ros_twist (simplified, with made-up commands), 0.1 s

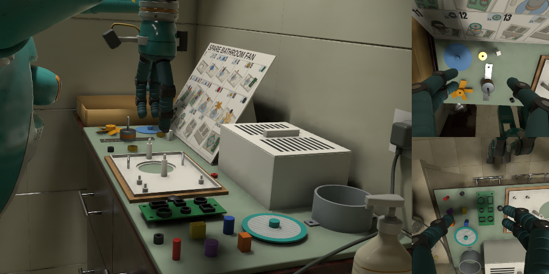R 324 -245 203, 0 0 -100, 0 100 0, 78, tips 0 -52 146, 12 43 147, -12 43 147. L 477 321 154, 0 0 -100, 0 -100 0, 78, tips 0 52 146, 12 -43 147, -12 -43 147. Base. Camera 128 -963 362, 36 90 -25, 93 -35 6

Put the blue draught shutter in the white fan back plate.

right_twist: {linear: {x: -0.016, y: -0.099, z: -0.205}, angular: {x: 0.00, y: 0.00, z: 0.00}}
right_gripper: {position: 0.060}
right_thumb: {thumb_x: 0.000, thumb_y: 0.033, thumb_z: 0.000}
right_index: {index_x: 0.000, index_y: -0.029, index_z: 0.000}
right_middle: {middle_x: 0.000, middle_y: -0.029, middle_z: 0.000}
left_twist: {linear: {x: 0.005, y: 0.129, z: -0.182}, angular: {x: 0.00, y: 0.00, z: 0.00}}
left_gripper: {position: 0.060}
left_thumb: {thumb_x: 0.000, thumb_y: -0.032, thumb_z: 0.000}
left_index: {index_x: 0.000, index_y: 0.042, index_z: 0.000}
left_middle: {middle_x: 0.000, middle_y: 0.042, middle_z: 0.000}
cmd_vel: {linear: {x: 0.000, y: 0.000}, angular: {z: 0.00}}
